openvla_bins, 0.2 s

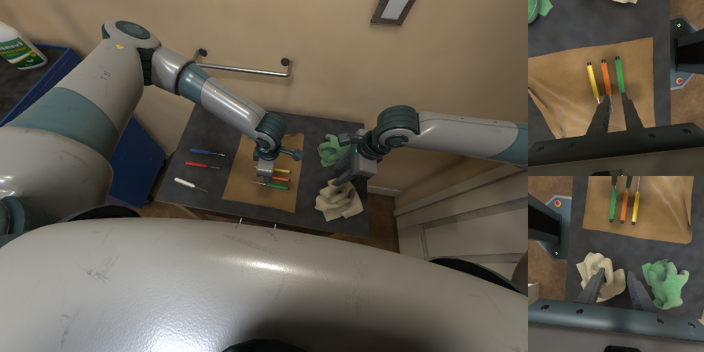R 245 -4 648, -14 38 91, 19 -89 40, 51. L 13 -3 715, 0 41 91, -19 90 -40, 25. Base. Camera 1471, 0 -41 -91

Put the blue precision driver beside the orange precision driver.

128 128 128 128 128 128 101 95 115 134 128 127 126 50 128 128 128
